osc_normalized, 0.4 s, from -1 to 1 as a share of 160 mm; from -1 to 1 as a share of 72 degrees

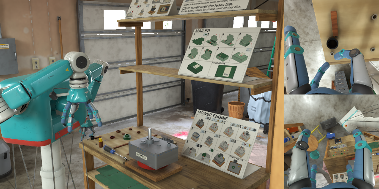R 387 -326 444, 0 1 -100, 0 100 1, 126, tips 0 -73 123, 72 0 123, 0 72 123, -72 0 123. L -80 519 40, -1 0 -100, 99 12 -1, 20, tips 0 17 111, 96 0 109, 0 -17 111, -96 0 109. Base. Camera 906 -1187 751, -31 93 -21, 95 32 -2

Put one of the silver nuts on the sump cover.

[0.000, 0.000, 0.000, 0.000, 0.000, 0.000, -1.00, 0.000, 0.000, 0.000, 0.000, 0.000, 0.000, 0.000, 0.000, 0.000, 0.000, 0.000, 0.000, 0.009, 0.007, -0.008, 0.000, 0.000, 0.000, 0.68, 0.000, 0.000, 0.000, 0.000, 0.000, 0.000, 0.000, 0.000, 0.000, 0.000, 0.000, 0.000, 0.000, 0.000, 0.000]
